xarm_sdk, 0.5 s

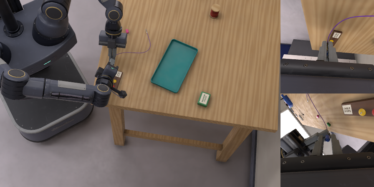R 370 286 889, -69 53 -50, 10 -61 -79, 19. L 346 305 876, 39 -31 -87, 61 79 0, 3. Camera 1112 -21 2438, -33 21 -92, 50 87 1
right.set_servo_cartesian([369.7, 285.8, 888.6, -122.3, 21.1, 39.5])
right.set_gripper_position(145)
left.set_servo_cartesian([345.7, 305.1, 876.5, -179.8, 30.0, 142.3])
left.set_gripper_position(20)

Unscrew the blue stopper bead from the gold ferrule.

right.set_servo_cartesian([370.7, 284.9, 888.6, -128.3, 36.2, 27.3])
right.set_gripper_position(169)
left.set_servo_cartesian([345.5, 305.1, 875.8, -179.9, 29.8, 142.4])
left.set_gripper_position(2)
